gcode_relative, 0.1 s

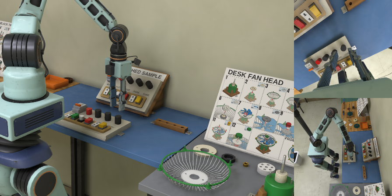R 411 -91 109, 1 0 -100, -26 -97 0, 42. Base. Camera -805 -987 704, 79 50 -35, 54 -84 5

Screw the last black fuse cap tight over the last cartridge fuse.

G91 G1 X-3.0 Y5.6 Z10.2 A0.0 B-0.2 C7.4 S41.7
